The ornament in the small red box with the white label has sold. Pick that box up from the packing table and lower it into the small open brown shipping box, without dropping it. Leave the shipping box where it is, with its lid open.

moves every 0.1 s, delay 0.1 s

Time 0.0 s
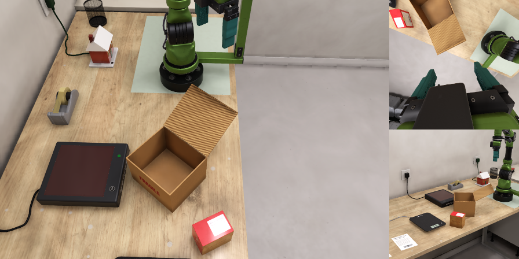C553 R513609403503600499447502585094e490578473

hold
R501505494
R504513485
R506522475499500502500
R507529467497500504500
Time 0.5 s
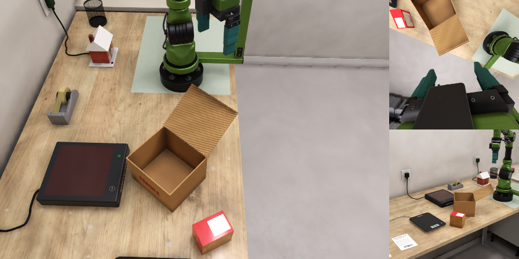C553 R514612398503600499447502585094e491578471

R508533462496500507500
R508534460495500509500
R507533459494500510500
R507533459493500510500
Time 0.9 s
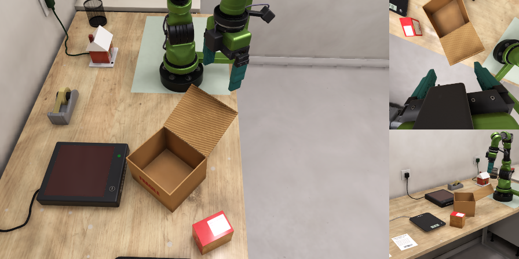C553 R517626382492599494447501585094e493579460

R508533459493500510500
R507533459493500511500
R507532459492500511500
R507532459492500511500
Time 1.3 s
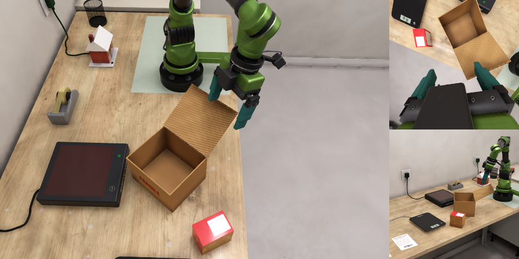C553 R520640365477596485447500585094e498583446

R506532459493500511500
R506533459493500511500
R506533460493500511500
R506533460492500511500
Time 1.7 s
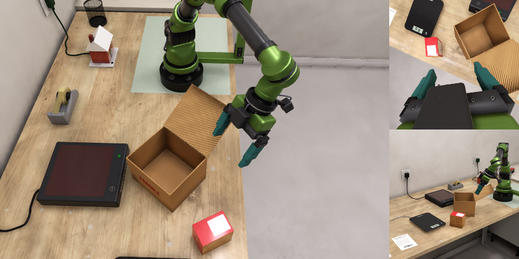C553 R523656346460588476447500585094e509595428

R505533460492500511500
R504533460493499510500
R502533461495499508500
R499533464496500506500
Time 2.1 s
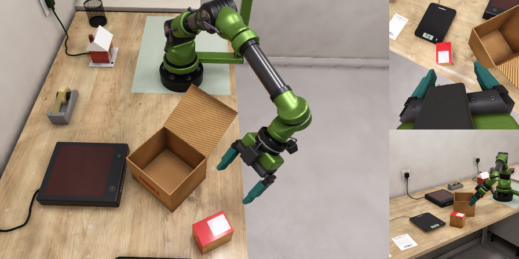C553 R524669332449580469447500585094e516606418

R497529472497500504500
R494522481
R494513490
R497505496
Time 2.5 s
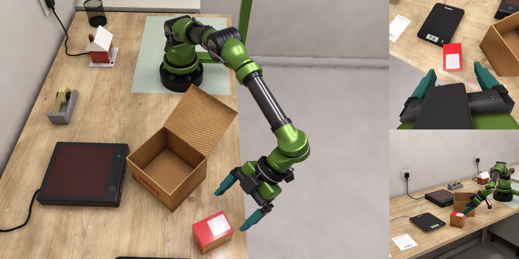C553 R522680321445577467447499585094e520622409

hold
hold
R499501499
R495508496
R490516492
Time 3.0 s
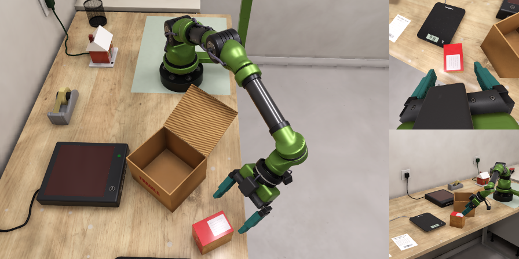C553 R522681321445577466447500585094e520623408

R485523489499499500500
R482527487
R482526488
R484523489
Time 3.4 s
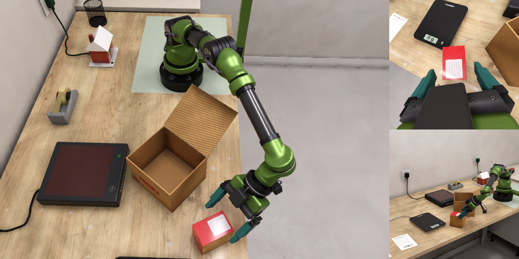C553 R515691316445576465447500585094e517628405

R488517492
R491512495
R496506497
hold
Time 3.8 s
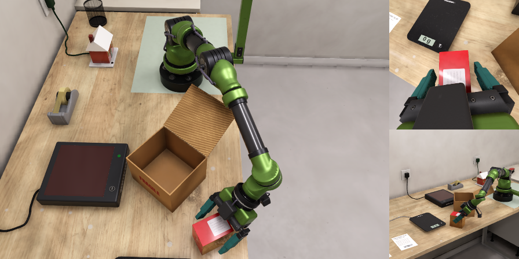C553 R511697313446576465446500584094e515632403

hold
hold
R500500500500500500494
hold
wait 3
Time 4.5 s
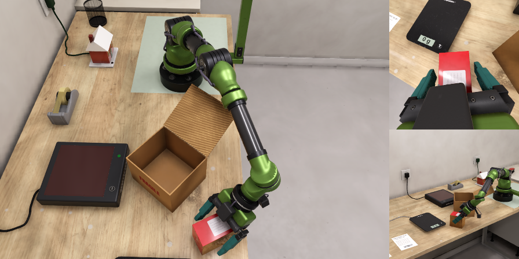C553 R510698313446576465446500584094e515632403

R500500500500500500494
hold
R500500500500500500494
hold
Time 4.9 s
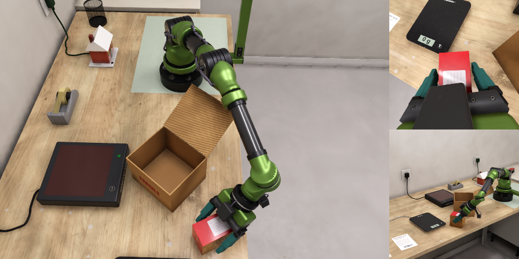C553 R510698313446576465446500584082e515632403

R500500500500500500494
hold
R500500500500500500494
hold
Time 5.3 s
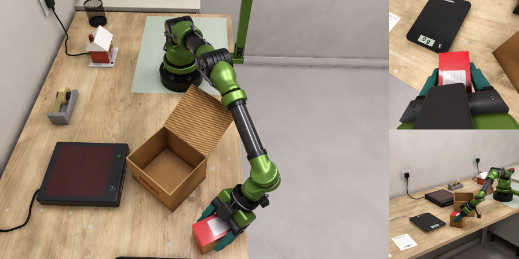C553 R510698313446576465446500584066e515632403

R500500500500500500494
hold
hold
R499494501
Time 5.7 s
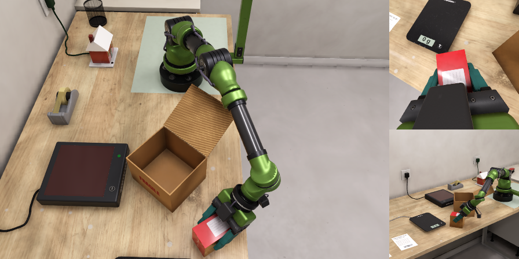C553 R510698313446576465446500584063e515632403

R499484502500500500494
R496470506500499500500
R493461512500496500500e488460514
R491459514500492500500
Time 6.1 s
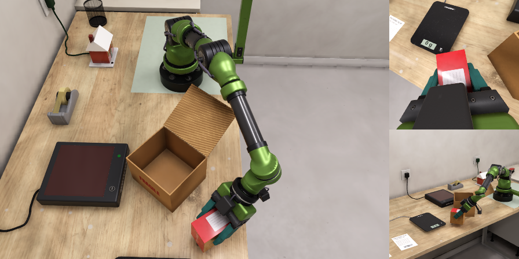C553 R509689315446576464445501584063e514627404

R492466513500487500500
R493474511501483500500
R494479510501481500500
R495482509500482500500
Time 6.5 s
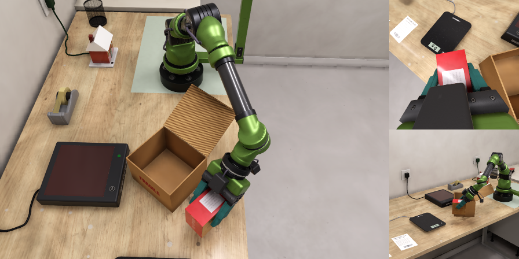C553 R506675320455576454429500570063e507608414

R496484508500482500500
R496485508500482500500
R495485509500482500500
R495486510500481500500
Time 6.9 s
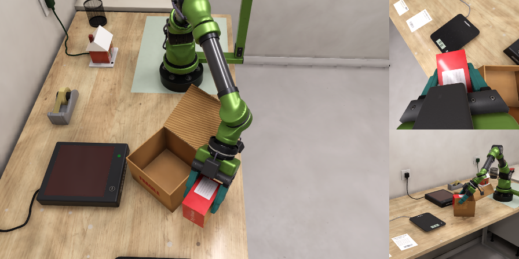C553 R504668324471576442411500546063e497594425

R495487511501481500500
R495489511501482500500
R494490511500482500500
R494491511500481500500
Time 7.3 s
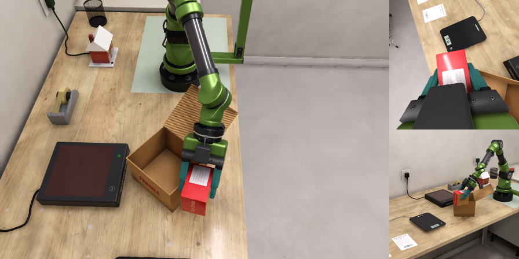C553 R502663329487576437402500520063e489588434

R494491512500481500500
R494493512500482500500
R493495513501482500500
R493496514501481500500
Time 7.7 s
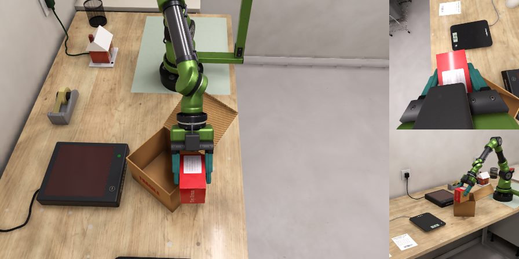C553 R499660333503576436400500496063e482586439

R493496514500481500500
R492497514500481500500
R492498514500481500500e461509509
R492498514500481500500e461511508
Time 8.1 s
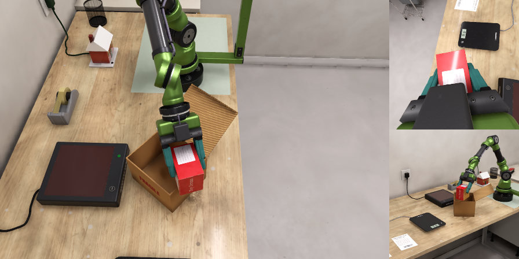C553 R496659340520577439405500469063e470586445

R492498515500481500500e467511508
R492499515500481500500e474510507
R491500516500481500500e486505507
R490501518500481500500e502496507
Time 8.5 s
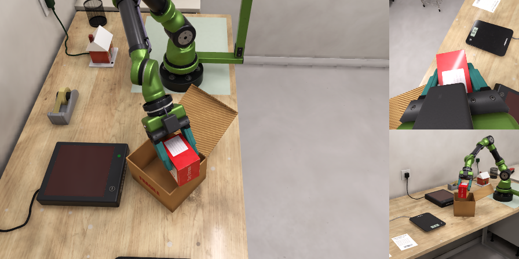C553 R493658346536577447417500444063e456590448

R488501520500481500500e512491507
R487504519500485500500e511492506
R489511516500492500500e507495505
R492513511500497501500e504497503
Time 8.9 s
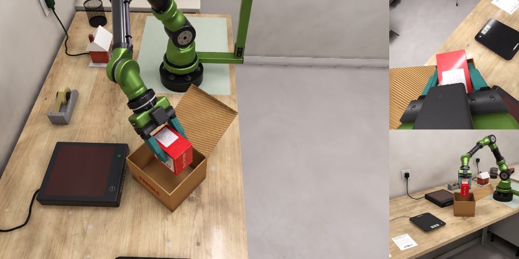C553 R488660355548576457433501426063e458588452

Re502499501
hold
hold
R501514500e500501495
R501528500499500500500e500504489
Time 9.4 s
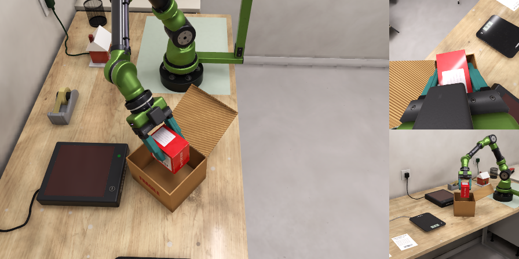C553 R487662356548577458433500426063e459587452

R501539500e498507483
R500544500e492511480
R500547500e484517479
R499546501e480521480
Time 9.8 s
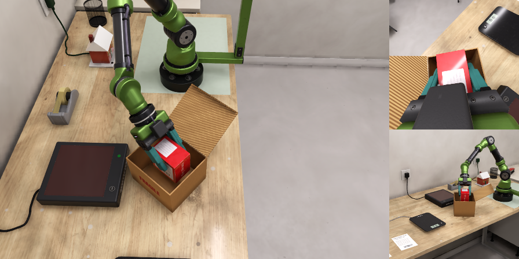C553 R487680356548576457433500425063e455593443

R500538501
R500529501
R500519500
R500512500
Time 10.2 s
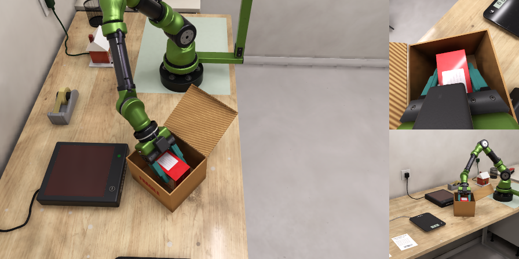C553 R487695356548576457433500426063e449600438

hold
R500501500
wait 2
R500501500500499500531
hold
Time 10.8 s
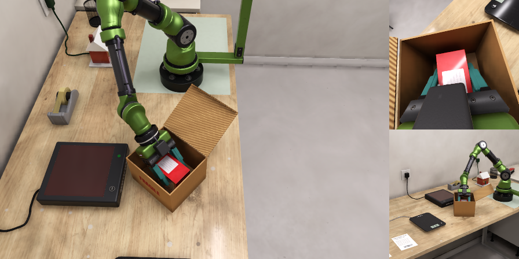C553 R487697356548576457433500425063e448601437

hold
hold
hold
hold
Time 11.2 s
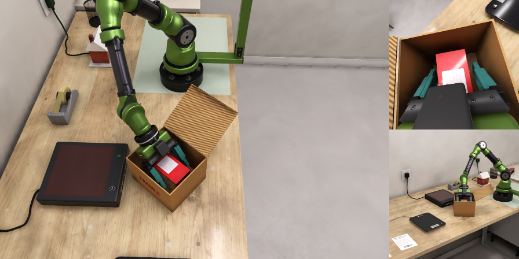C553 R487697356548576457434500425094e448601437

R499493501
R498482502
R496470504
R492460507e525473522
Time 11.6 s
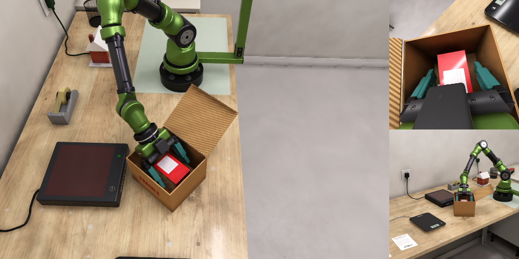C553 R487692357548576457434500425094e451596441

R488455510e535470524
R486454512500500500500e539473524
R486459512e533480520
R488469510e523487515
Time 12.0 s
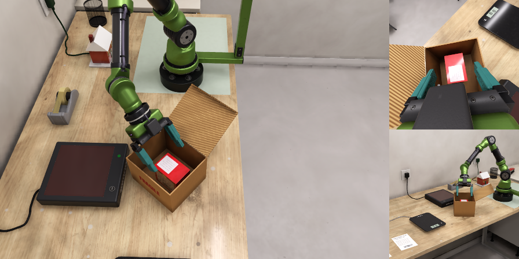C553 R482676361548577457434500425094e462587448

R492481506
R497492503
hold
hold
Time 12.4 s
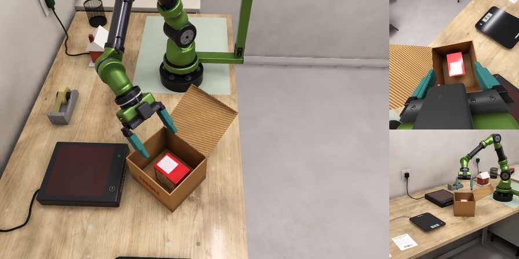C553 R479666364548577457434500425094e469583453

hold
hold
hold
hold
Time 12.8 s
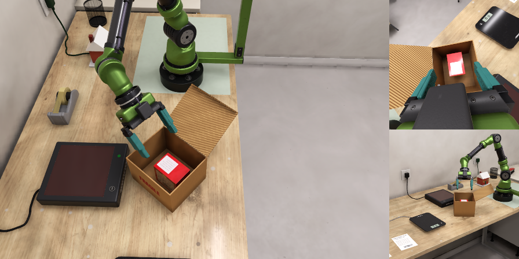C553 R479667364548577457434500425094e469583453

hold
hold
hold
hold
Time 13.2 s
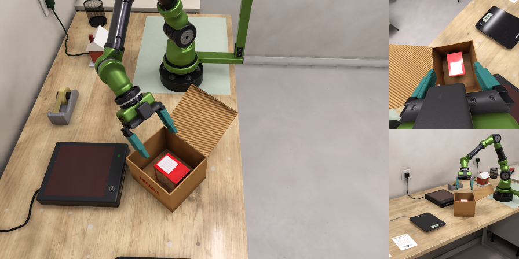C553 R479667364548577457434500425094e469583453

done
